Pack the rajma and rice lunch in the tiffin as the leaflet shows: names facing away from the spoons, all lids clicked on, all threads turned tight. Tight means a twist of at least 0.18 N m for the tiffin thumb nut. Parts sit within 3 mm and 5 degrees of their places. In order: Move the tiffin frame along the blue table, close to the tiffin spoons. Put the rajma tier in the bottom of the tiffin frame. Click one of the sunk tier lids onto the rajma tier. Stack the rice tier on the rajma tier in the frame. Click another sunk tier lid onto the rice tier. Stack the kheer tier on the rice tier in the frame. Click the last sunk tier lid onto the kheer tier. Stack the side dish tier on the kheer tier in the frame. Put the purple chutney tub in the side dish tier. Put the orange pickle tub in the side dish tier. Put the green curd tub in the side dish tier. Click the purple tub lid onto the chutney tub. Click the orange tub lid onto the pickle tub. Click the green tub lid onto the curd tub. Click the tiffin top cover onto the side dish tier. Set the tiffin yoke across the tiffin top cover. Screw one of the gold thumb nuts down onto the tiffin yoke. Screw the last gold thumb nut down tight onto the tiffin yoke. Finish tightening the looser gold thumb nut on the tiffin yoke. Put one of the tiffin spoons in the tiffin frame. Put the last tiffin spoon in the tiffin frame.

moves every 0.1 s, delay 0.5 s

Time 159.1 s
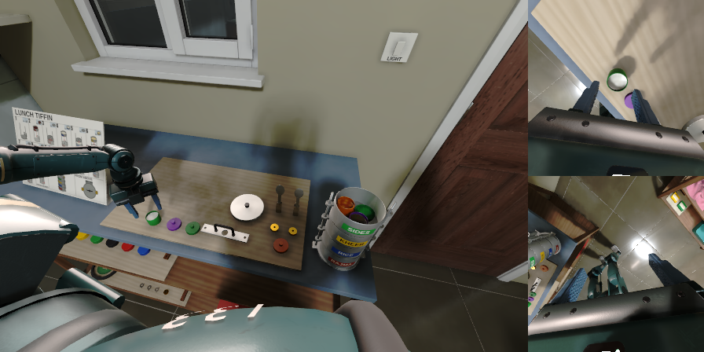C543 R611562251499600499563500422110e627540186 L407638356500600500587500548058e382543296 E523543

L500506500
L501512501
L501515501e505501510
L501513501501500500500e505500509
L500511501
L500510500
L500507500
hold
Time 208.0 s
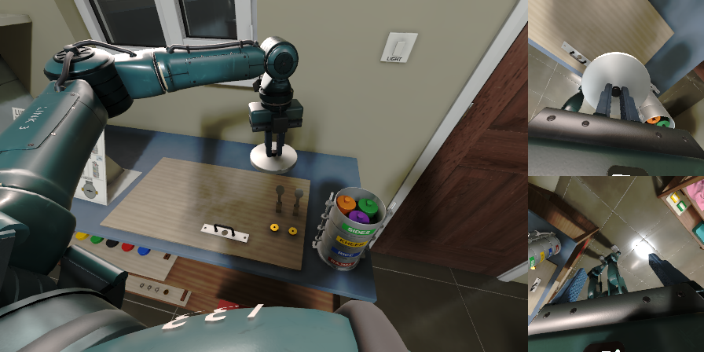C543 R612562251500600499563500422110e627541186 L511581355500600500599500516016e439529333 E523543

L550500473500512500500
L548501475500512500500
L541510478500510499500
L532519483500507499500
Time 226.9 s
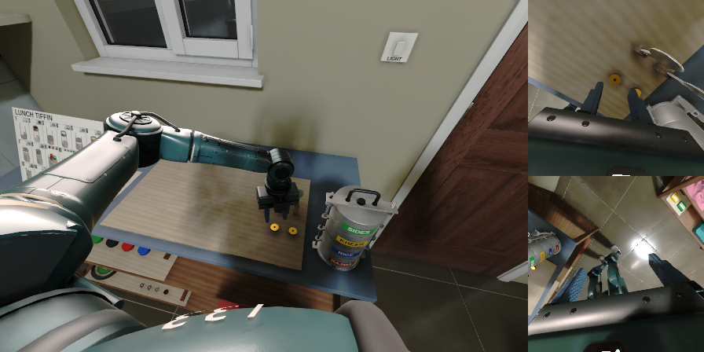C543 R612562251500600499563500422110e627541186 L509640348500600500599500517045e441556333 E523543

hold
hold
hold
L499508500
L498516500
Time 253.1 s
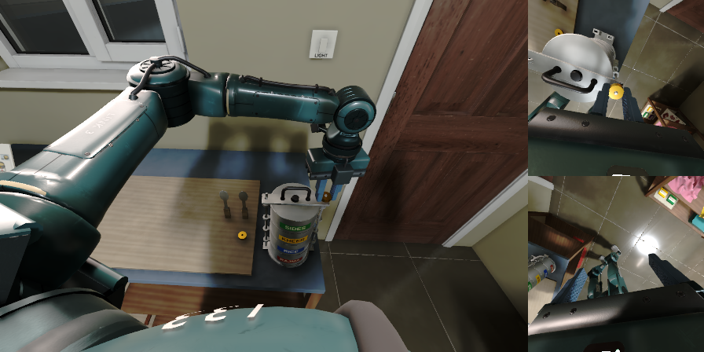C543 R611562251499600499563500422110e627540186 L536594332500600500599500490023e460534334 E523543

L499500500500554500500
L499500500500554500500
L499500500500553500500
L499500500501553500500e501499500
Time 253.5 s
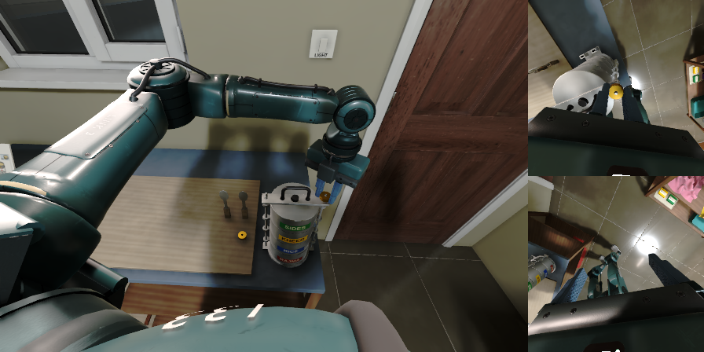C543 R611562251499600499563500422110e627540186 L536594332500600500563500423023e460535334 E523543

L499500500501553500500
L499500500500553500500
L499500500500554500500
L499500500501554500500e501499500
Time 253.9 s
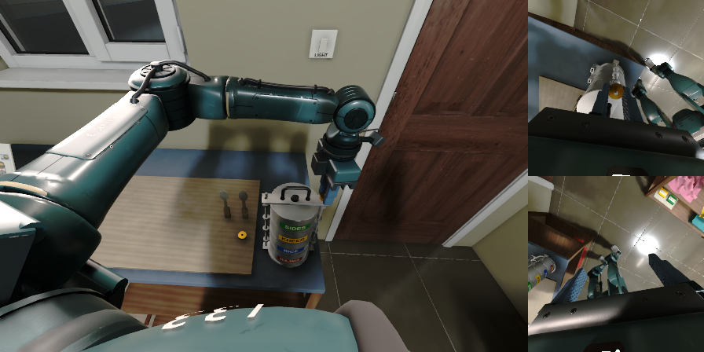C543 R611562251499600499563500422110e627540186 L536594332500600500490500400023e460536334 E523543

L499500500501553500500
L499501500500553500500
L499501500500554500500
L499501500500554500500e500500500
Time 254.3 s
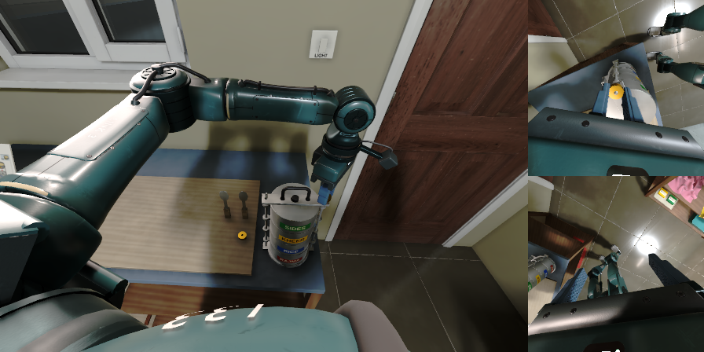C543 R611562251499600499563500422110e627540186 L536594332500600500424500436023e460537334 E523543

L499501500500553500500
L500501500500553500500
L500501500500553500500
L500501500500553500500e499499500
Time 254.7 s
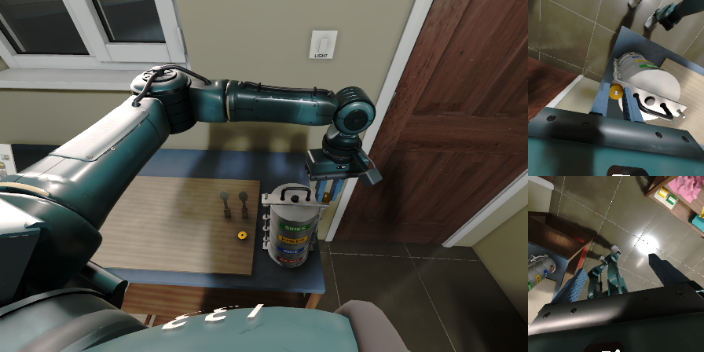C543 R611562251499600499563500422110e627541186 L536595332500600500400500508023e460537334 E523543

L500501500500550500500
L500501500500532500500
L500501500500512500500
hold
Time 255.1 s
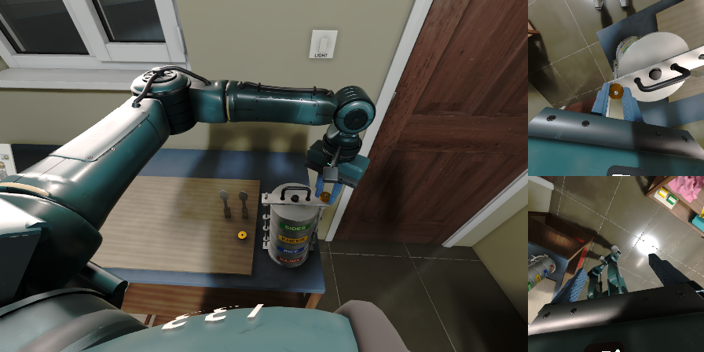C543 R611562251499600499563500422110e627541186 L536594332500600500435500576023e460538334 E523543

hold
L500501500500500500510
L500501500500500500508
hold
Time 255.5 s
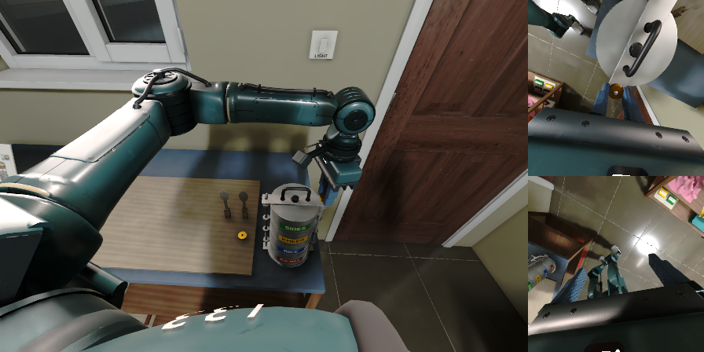C543 R612562251500600499563500422110e627541186 L536595333500600500487500599023e460538334 E523543

hold
L500499500500496500500
L500499500500476500500
L500499500500456500500
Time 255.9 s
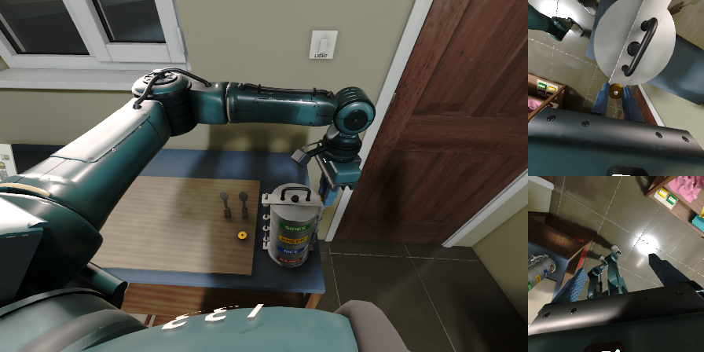C543 R611562251499600499563500422110e627541186 L536595332500600500488500599029e460538334 E523543

L500500500500446500500e499498500
L500500500500443500500
L500500500500443500500
L500500500500443500500e499498500
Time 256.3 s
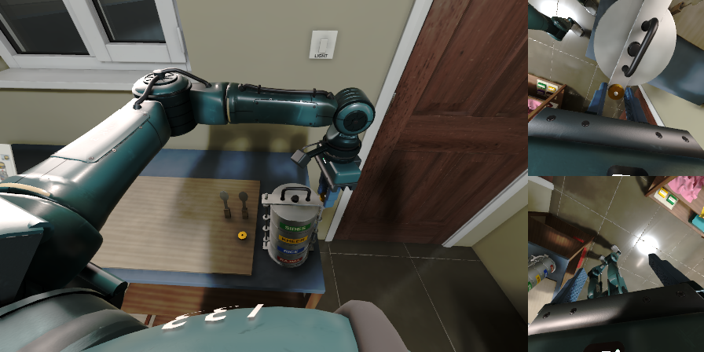C543 R612562251499600499563500422110e627541186 L536595332500600500482500598031e460538334 E523543

L500500500500443500500
L500500500500443500500
L500501500500443500500e500499500
L500500500500443500500
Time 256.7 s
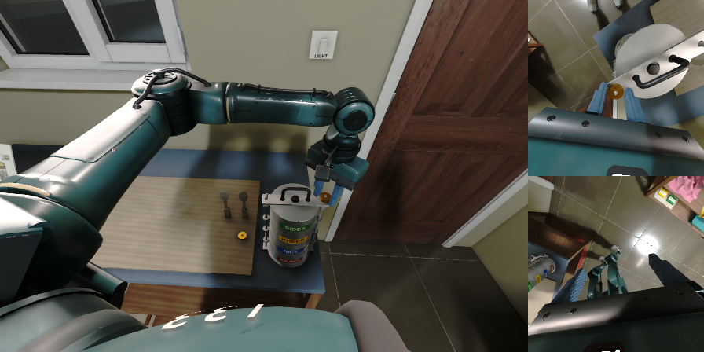C543 R612562251500600499563500422110e627541186 L536595332500600500417500556031e460538334 E523543

L500500500500443500500e501496499
L500500500500443500500
L500499500500443500500
L500498499500443500500e502496500
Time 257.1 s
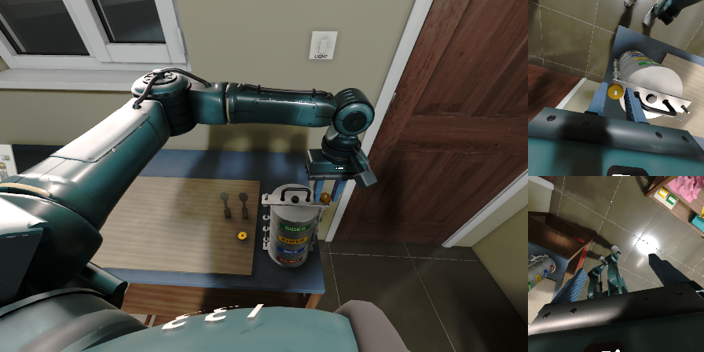C543 R612563251499600499563500422110e627541186 L536595332500600500403500477031e460538334 E523543

L500501499499443500500
L500501500499443500500
L500501501500443500500e499499500
L500499501500443500500
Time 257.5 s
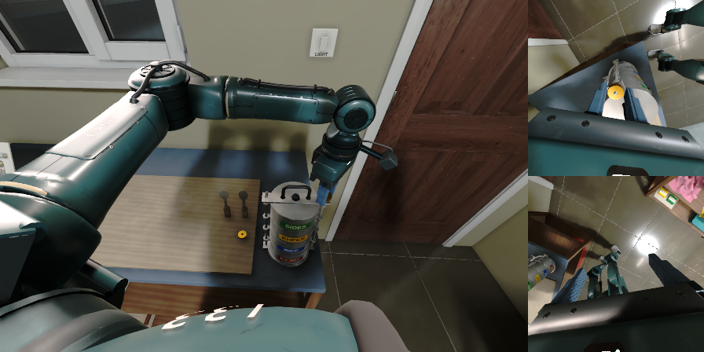C543 R611560251499600499563500422110e627539186 L536593333500600501452501412031e460535334 E523543

L500500500500443500500e499497500
L500501499500443500500
L500500500500443500500e499497500
L500500500500443500500
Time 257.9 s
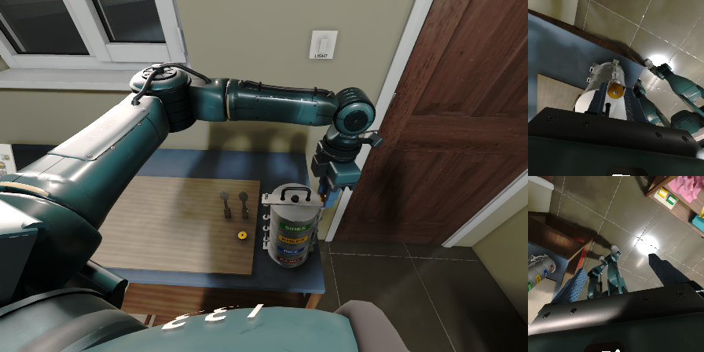C543 R611562251500600499563500422110e627541186 L536595332500600500532500405031e460536334 E523543

L500499500500443500500e501495499
L500500500500443500500
L500500500500443500500
L500499500500443499500
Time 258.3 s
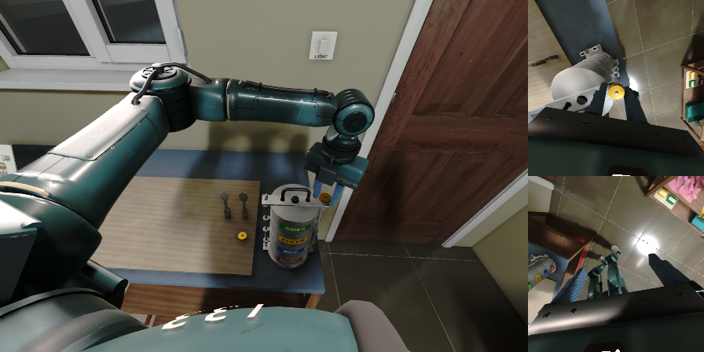C543 R612563251499600499563500422110e627541186 L536596332500600500592500460031e460536334 E523543

L500500500500443500500e500496500
L500500500500447500500
L500501500500466500500
hold
